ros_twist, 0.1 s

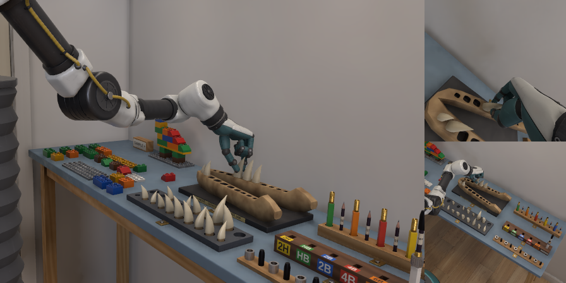R 603 -393 883, -3 -23 -97, 88 -47 9, 0, tips 10 37 122, 16 58 125, 6 45 63, -10 43 56, -22 41 51. Base. Camera -510 -860 1195, 88 43 -20, 45 -89 4

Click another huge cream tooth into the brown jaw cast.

twist: {linear: {x: 0.024, y: -0.020, z: 0.081}, angular: {x: 0.00, y: 0.00, z: 0.00}}
gripper: {position: 0.000}
thumb: {thumb_x: 0.000, thumb_y: 0.000, thumb_z: 0.000}
index: {index_x: 0.000, index_y: 0.000, index_z: 0.000}
middle: {middle_x: 0.000, middle_y: 0.000, middle_z: 0.000}
ring: {ring_x: 0.000, ring_y: 0.000, ring_z: 0.000}
little: {little_x: 0.000, little_y: 0.000, little_z: 0.000}
cmd_vel: {linear: {x: 0.000, y: 0.000}, angular: {z: 0.00}}
